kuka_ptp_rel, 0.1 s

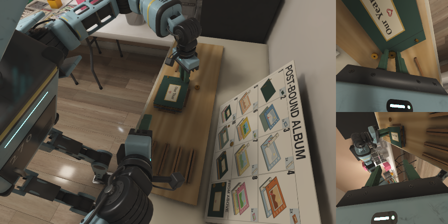R joints 135 35 -101 105 -27 34 32, 472 41 1019, -13 90 -41, -1 -41 -91, 60. L joints 141 63 -113 99 -82 84 78, 515 391 878, -1 1 -100, -69 72 1, 20. Torso joints 340. Camera 589 -180 1436, -15 56 -81, 98 21 -4

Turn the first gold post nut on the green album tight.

R: PTP_REL {A1 -0.05, A2 -0.02, A3 0.00, A4 -0.05, A5 0.00, A6 0.02, A7 -0.03}
L: PTP_REL {A1 -0.65, A2 0.14, A3 0.65, A4 -0.03, A5 -0.29, A6 0.15, A7 -11.23}
L: GRIP(0.4)
